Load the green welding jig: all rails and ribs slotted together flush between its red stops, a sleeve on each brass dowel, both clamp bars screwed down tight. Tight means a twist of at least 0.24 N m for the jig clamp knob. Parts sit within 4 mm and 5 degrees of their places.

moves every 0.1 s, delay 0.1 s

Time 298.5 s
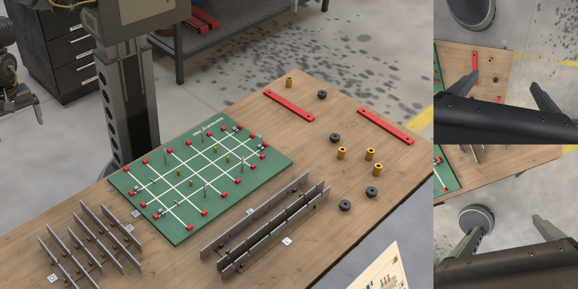C543 R368731506500600500421500439110e330630545 L585712658500600500579500561110e562625713

hold
R500497500 L500497500
R500490500e500490500 L500490500e500491500
R500481500e500481500 L500481500e500482500
R499475500e500476500 L500476500e500476500
R499476501e500476501 L500476501e499476500
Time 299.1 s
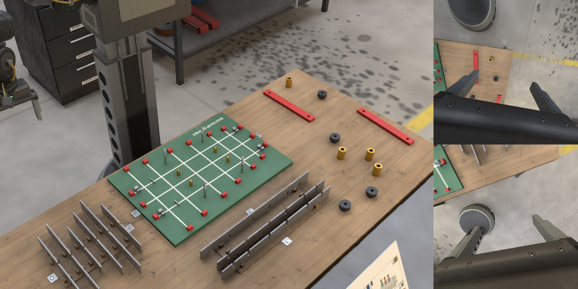C543 R368724506500600500421500439110e330624545 L585706658500600500579500561110e561619713

R500478500e500478500 L500478501e500478500
R500486500e500484498 L500485500e501484500
hold
hold
hold
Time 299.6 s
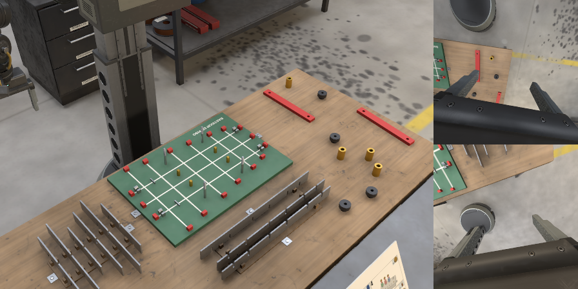C543 R368718506500600500421500439110e330618545 L585700658500600500579500561110e562613713

hold
hold
hold
B506500505
L500500500 B518500515
B533501528
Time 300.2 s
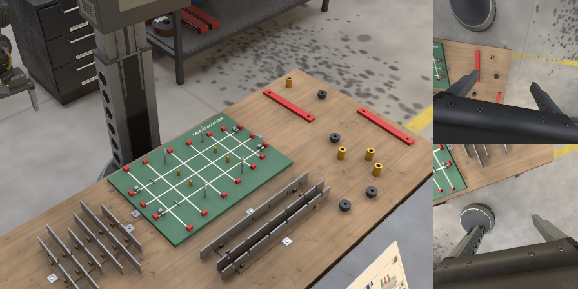C543 R370718505500600499421500439110e334617541 L585699659500600500579500562110e563613713

R506501496 L504503497 B545502538
B554502545
B560503549
B563503552
R499499501 L499499503 B563503553
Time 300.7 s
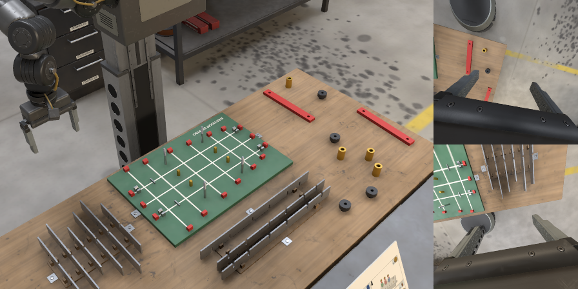C543 R413718477500600500432500427110e374617506 L602700663500600500568500573110e570613714

B558502547
B551502542
L500500500 B539501532
B526501522
R495498503 B512500511
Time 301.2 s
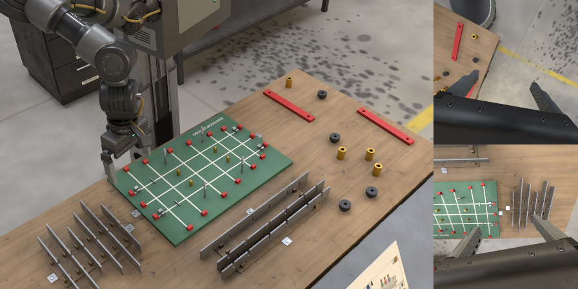C543 R459719457500600500443500418110e411617482 L617700669499600500557500582110e577613715

R493498503 L495497502
hold
hold
R502501499
hold
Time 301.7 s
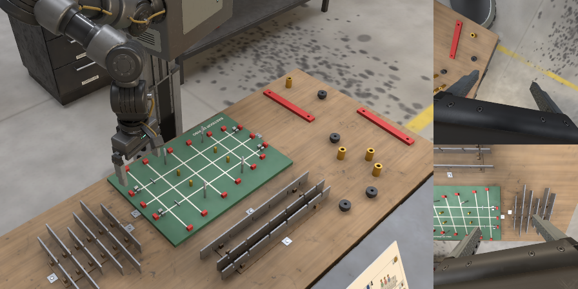C543 R459718457500600500444500417110e411617482 L616699671500600500556500583110e577613715

hold
hold
hold
hold
hold
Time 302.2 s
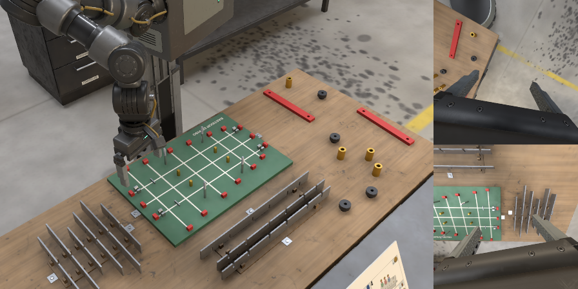C543 R460718457500600500444500417110e412617482 L617699671500600500556500583110e577613715

hold
Re494510497
Re488521493
Re486529490
R499501499500500500460e487529490 L499499500500500500460
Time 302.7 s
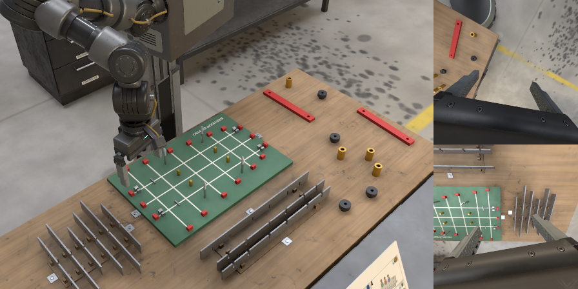C543 R460718457500600500444500417110e408624479 L617700671500600500556500583110e577613715

R498507500500499500460e489532490 L498505501500504500460
R496517502500498500460e490530492 L495514504500511500460
R491532505500496500460e490532493 L490528510500521500500
R485548506500493501460 L484540515500531500460
R482560507500492501460 L479549518500538500460
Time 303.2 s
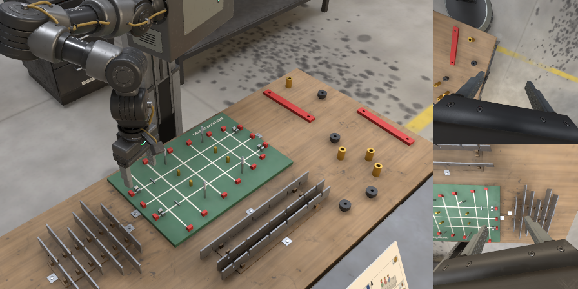C543 R458727458500600500447500415070e402640475 L614707673500600500571500570073e578619720

R483565507500491500460 L478551518500540500500
R492554506500492500465 L482544515500534500500
R504538505500492500500 L487534512500526500500
R512524503499494500500 L491524509500519500500
R513521503499495500500e501564499 L492521507500517500500e500510505
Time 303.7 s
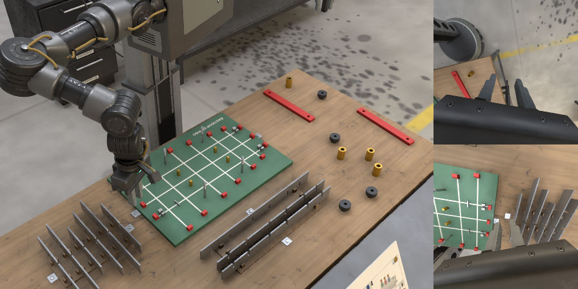C543 R454753461500600501460501408018e400664472 L605728681500600500598500521040e578634729

R513521503500495500500e507550498 L491521507500517500500e500517508
R516515502500495500500e514527495 L492518507500515499500
R517507502500496500500e516510493 L493516506500513500500
R519501502499497500500e517503492 L495515506500511500500
R519499501499497500500e517500492 L495515505500510500500
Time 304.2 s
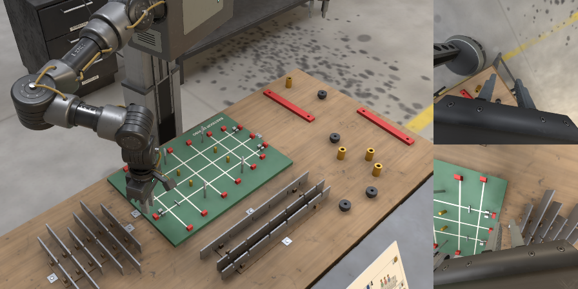C543 R461760462500600500468500405018e405678470 L602738684500600500600500494040e578641733

R518500500500497500500e518500492 L495513505500510500500
R517500500e517501493 L494512505501511500500
R517501500500498500500e518501493 L494513504501511500500
R523500501500497500500e521500492 L493516504500514500500
R535497501500495500500e535496488 L492521504500521500500
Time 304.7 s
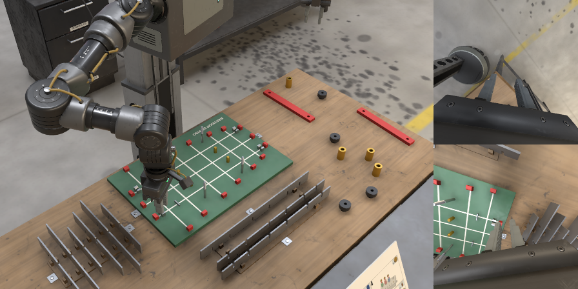C543 R471760462500600500472500404018e415678466 L599745686500600500597500476040e578645734

R547494502500494500500e544497487 L491526503500528500500
R555493501500493500500e554495487 L492525498500532500500e503529504
R559494502500492500500e558494490 L495520492500535500500e501542506
R552494501500493500500e552494493 L498512489500531500500e502540505
R535496501500496500500e536496497 L500505490500522500500e506516497
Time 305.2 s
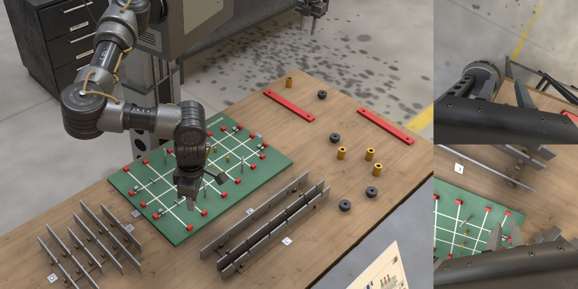C543 R496757463500600500483500401018e440676461 L595756685500600500572500431040e579661736

R523497501500497500500 L500500491500514500500e511490490
R517499500 L500498490500511499500e515475484
R517498500500498499500 L501498489500511499500e515476483
R518498500500498500500 L502499490500511500500e513482484
R519498501500497500500 L502499491499511501500
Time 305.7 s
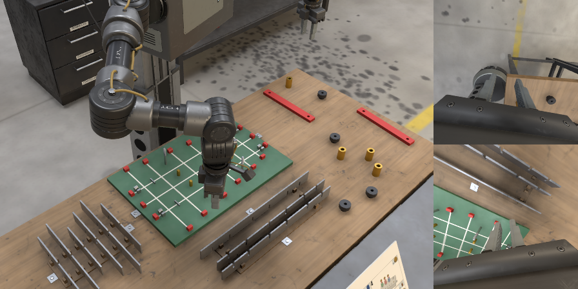C543 R507756463500600501488501401018e450675461 L596756680501600501553500415040e585653729

R525497502499497500500e523497502 L504497487499514500500
R541495502499495500500e539494505 L509489472500525500500
R557494502500493500500e557490509 L512482457500535500500
R563496500501492500500e562485513 L515479447500540500500
R560497500500492500500e561479516 L516478446500540500500
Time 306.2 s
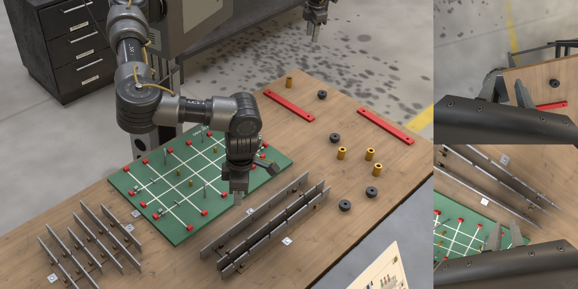C543 R526754464500600501496501400018e472671464 L599751667500600500514500401040e596641711

R548501501499494500500e551480519 L515477450500539501500
R534506502499496499500e538486515 L513478456499536501500
R517510501e520496509 L510481462499530500500
R506510500500499499500e508501503 L507486470499523500500
R500507500500499500500 L505490479500516500500
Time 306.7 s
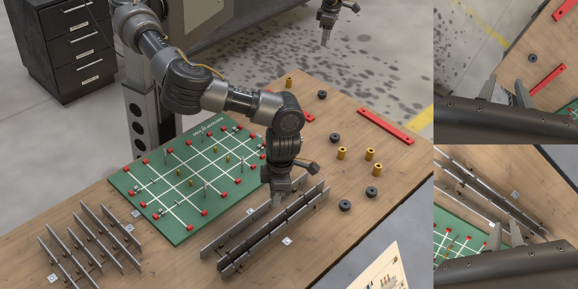C543 R545756465500600500504500400018e489666471 L606741645500600500455500411040e602629689

L504495488500509500500
L502498495499504500500
hold
hold
hold
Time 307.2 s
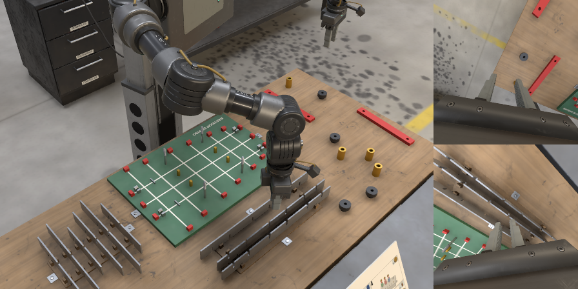C543 R545758465500600500505500400018e489666471 L608739640500600500444500417040e603628686

R500500499
hold
hold
hold
hold
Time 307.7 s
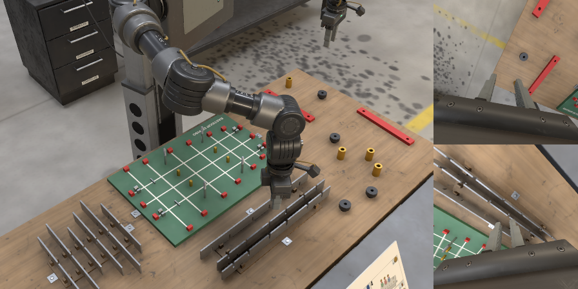C543 R545758465500600500505500400018e489666471 L607739640500600500445500417040e603628686

hold
R500504500500495500500
R501509501500488500500
R502517503500478500500
R503523504500470500500
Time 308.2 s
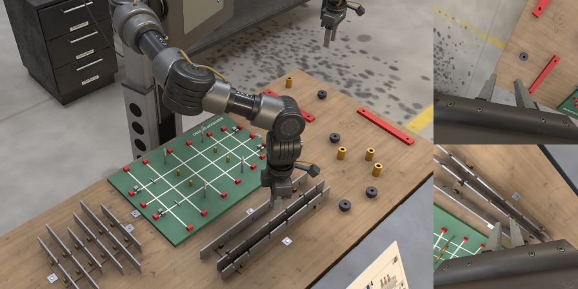C543 R545760465500600500516500401018e490668471 L607739640500600500445500417040e602628686

R503525505500467500500
R503524505500468500500
R502522503500474499500
R501522502500480500500
R501522501500489500500
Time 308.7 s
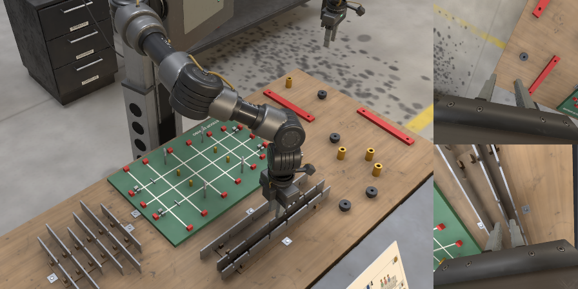C543 R547772467500600500562500422018e494673474 L608739640500600500445499417040e602628686

R501522501e506511505
R500518500
R500512500500500500482
R499505500 L500499500
R499502500
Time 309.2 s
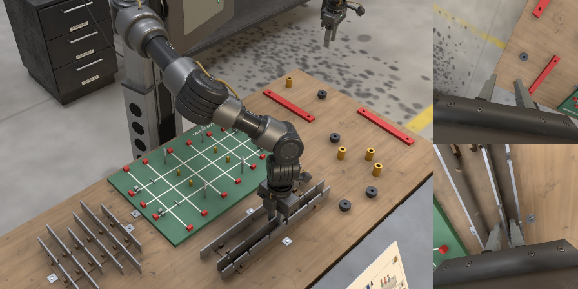C543 R547781467499600501567501426007e496678476 L608739640500600500445500417040e602629686

hold
hold
hold
R499491500
R499478500
R500458501500500500500
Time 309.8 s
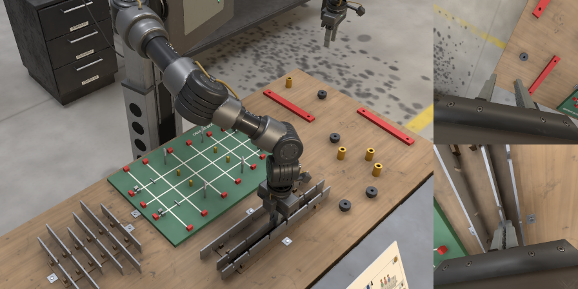C543 R547778467499600500567501426004e495676475 L608739640499600500445500417040e602629686

R498444504
R488444514
R475456526e470469485
R463475537e468480486
R456489543e468491487
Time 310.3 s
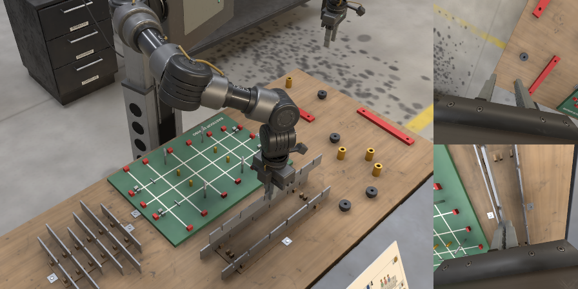C543 R539757476500600499567500426004e484661469 L608739640499600500445499417040e602629686

R453497546e470498488
R454498547e477501492
R454499547e483502495
R454500547e487502496
R457504543e494505498
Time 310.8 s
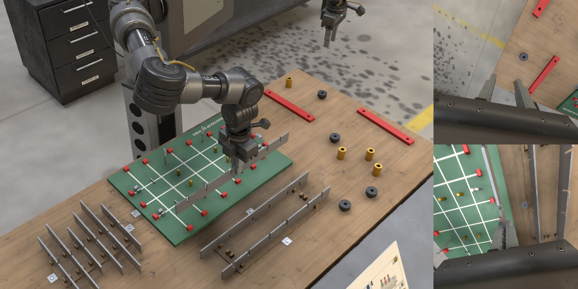C543 R515757498500600499567500426004e473661464 L608739640500600500445500417040e602629686

R462510538
R474519527
R486525515
R495522506
R498514502
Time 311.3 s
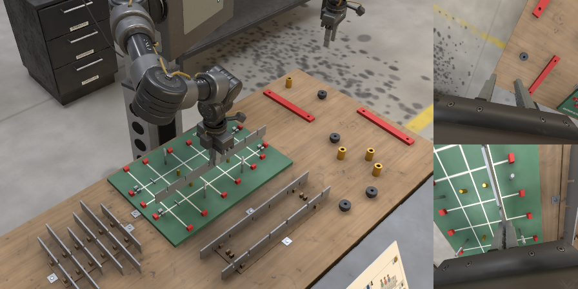C543 R504766510500600500567500426004e474670465 L608739640500600500445500417040e602628686

R499505501
hold
hold
hold
hold
R501506501
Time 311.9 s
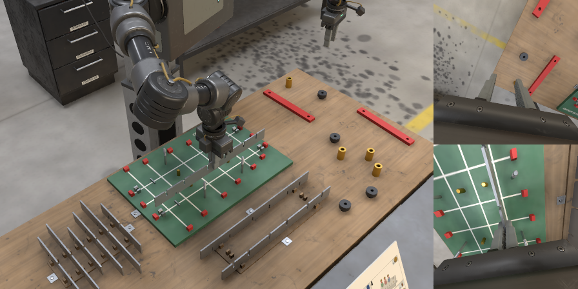C543 R504768510500600500567500426004e474671465 L608739640500600500445500417040e602628686

R502513502
R501516502
R501514501
R500513501
R500512500
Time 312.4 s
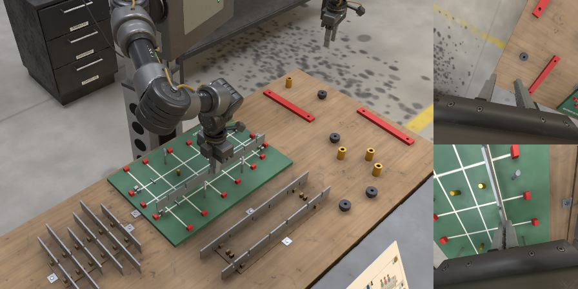C543 R504775510500600500567500426004e475677466 L608739640500600500445500417040e602628686

R499510500
R499508500
R500504501
hold
hold
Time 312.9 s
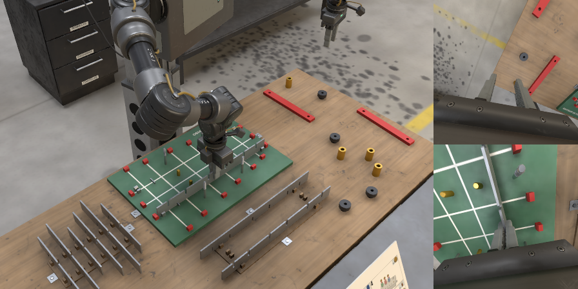C543 R504779510500600500567500426004e475680466 L607739640500600500445500417040e602628686

hold
R500502500500500500514
hold
hold
hold
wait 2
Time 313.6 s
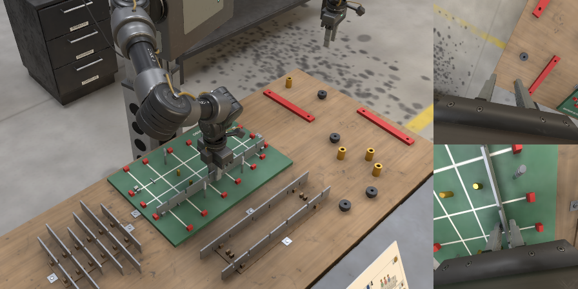C543 R504780510500600500567500426018e475681466 L608739640500600500445500417040e602628686

R499493501e502492499
R500481501
R502463499
R504446496
R513446485500500500504
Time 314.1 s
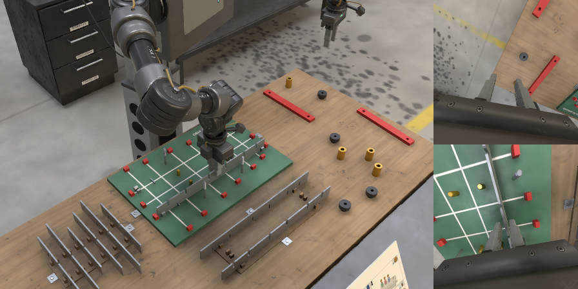C543 R505770510500600500567500426018e475670465 L608739640500600500445500417040e602629686

R527463468e492466498
R541481454
R547492447
R549497445
R548498447e520497507
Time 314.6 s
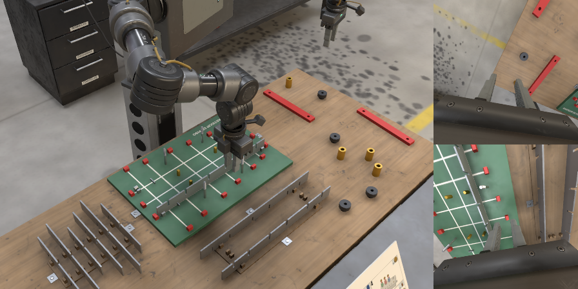C543 R521756492500600501567501426022e475661465 L607739640500600500445500417040e602628686

R548498447e527497510
R546497449e532497513
R542501454
R535507462
R523513474
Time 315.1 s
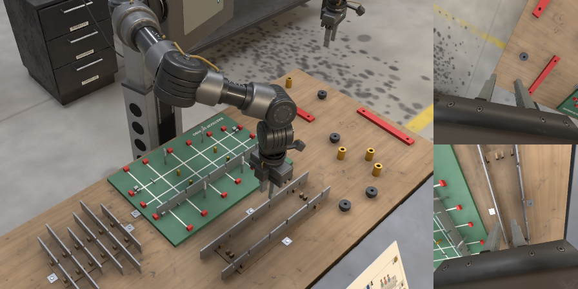C543 R544755467500600501567501426022e490661472 L607739640500600500445500417040e602629686

R511513487
R503511495
R500506499
hold
hold
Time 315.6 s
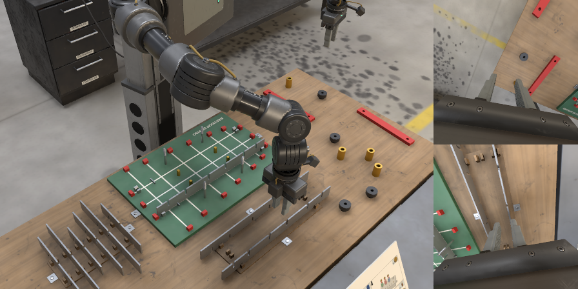C543 R548760462500600500567500426022e494665474 L607739640500600500445500417040e602629686

R500500500
hold
hold
R501510499
R502522497
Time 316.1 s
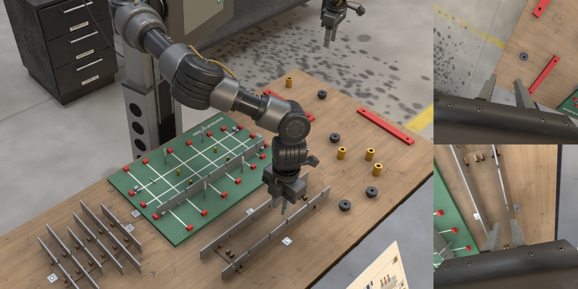C543 R549761462500600500567500426022e494665474 L607739640500600500445500417040e602629686

R503533496
R505535495
R503533497
R501527499
R500520500
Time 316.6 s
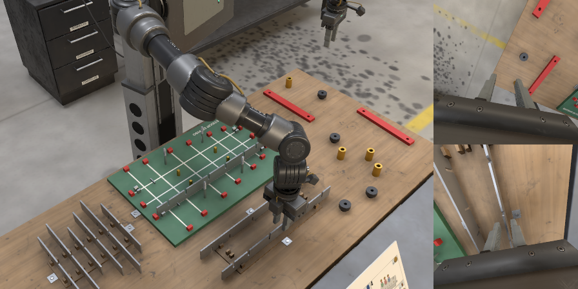C543 R550777460500600500567500426022e499677477 L608739640500600500445500417040e602629686

R499514500
R500507500
hold
hold
R500500501500500500478
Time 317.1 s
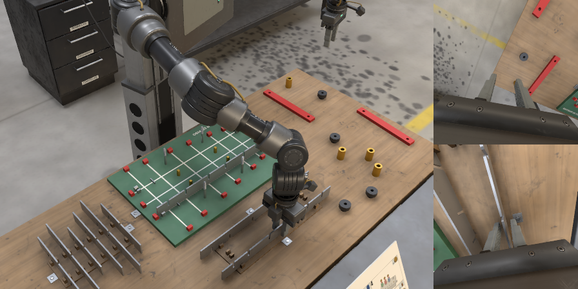C543 R550781460500600500567500426022e500680478 L608739640500600500445500417040e602629686

hold
hold
hold
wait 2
R500489500
R500477500
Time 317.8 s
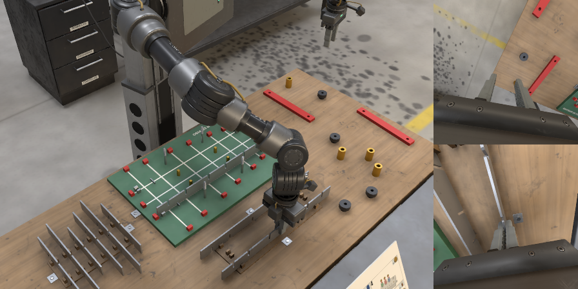C543 R550781460500600500567500426004e500679478 L608739640500600500445500417040e602629686

R500459500e492469492
R499448500e491461492
R500447500
R499458501
R500471501
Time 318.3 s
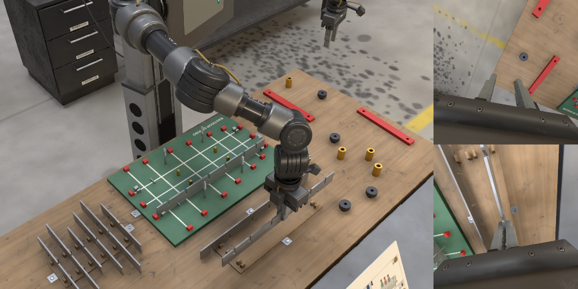C543 R550761460500600500567500426004e496664475 L607739640500600500445500417040e602629686

R500482500
R500491500
hold
hold
hold
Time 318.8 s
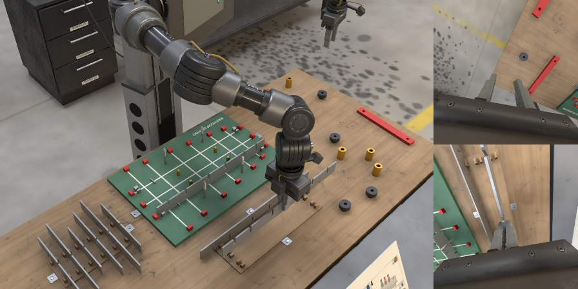C543 R550755460500600500567500426004e495662474 L608739640500600500445500417040e602629686

hold
hold
R500497501
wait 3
B499500499
B494500489
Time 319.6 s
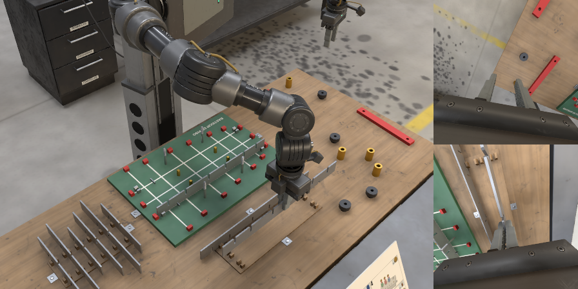C543 R550755460500600500567500426004e495661474 L608739640500600500445500417040e602629686

B485500471
R496497500 L498499500 B476501453
B471502443
R494497499500501499500 L495497499500501499500 B471502443
B477501456
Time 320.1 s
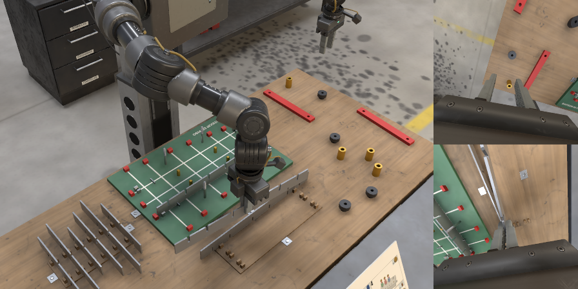C543 R514755456500600500555500416004e463661479 L599739625500600500432500426040e602629672

L502501501500500500500 B487500477
R507498502 L506503502
R508499502 L506504503
hold
L498499501
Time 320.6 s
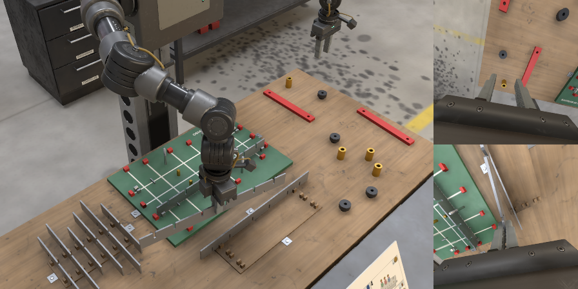C543 R507755457500600500551500414004e455662481 L598740622499600500429500429040e601629668

hold
hold
hold
hold
R500498505500495500500
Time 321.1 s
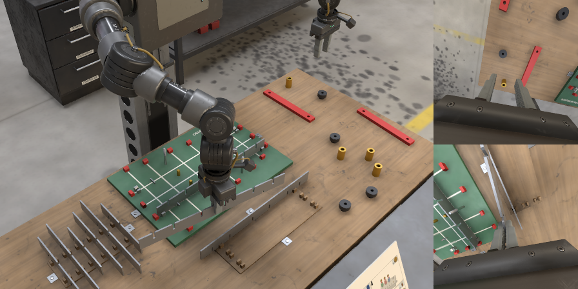C543 R506755457500600500551500414004e455662481 L598739622500600500429500429040e601629669

R496498510500488500500
R493498517500479500500
R492498522500473500500
R493498526500470500500
R493498526500469500500
